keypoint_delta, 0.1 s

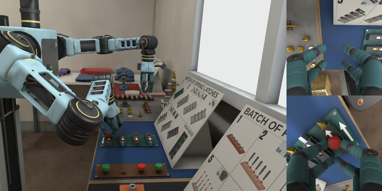R -114 370 881, 12 97 21, -85 0 52, 18, tips 18 -17 130, 19 17 131, -19 6 127, -19 -6 127. L 26 229 1093, 0 100 -1, 10 -1 -99, 30, tips 19 23 131, 19 -23 131, -19 -23 131, -19 23 131. Base. Camera 419, 1 24 97, 100 -4 0

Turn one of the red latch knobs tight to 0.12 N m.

R498499502495501495527501488t500515494i499477490m500490495r500510494 L500500500500500495500500504t500501500i500500500m500500500 B500500500
